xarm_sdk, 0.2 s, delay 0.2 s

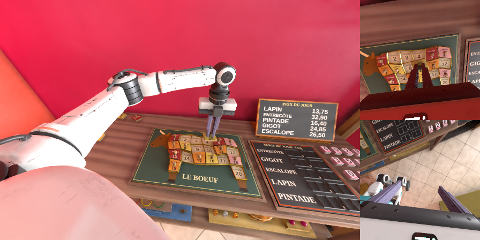R 335 -382 270, 0 0 -100, 0 -100 0, 128. L 533 169 92, -1 0 -100, 50 -86 0, 11. Base. Head 36 38. Camera 140 51 471, 64 46 -62, 59 -81 0
right.set_servo_cartesian([335.2, -382.3, 269.6, 179.9, 0.0, -0.1])
right.set_gripper_position(850)
left.set_servo_cartesian([533.0, 169.0, 92.2, -179.9, 0.4, 30.2])
left.set_gripper_position(75)
base.move(0.0, 0.0, 0.0)
head.move(36.0, 38.0)

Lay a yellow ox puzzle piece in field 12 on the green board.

right.set_servo_cartesian([335.1, -382.2, 269.0, 180.0, 0.0, -0.1])
left.set_servo_cartesian([558.0, 84.6, 74.9, -180.4, 0.0, 16.9])
left.set_gripper_position(0)
head.move(35.8, 38.0)
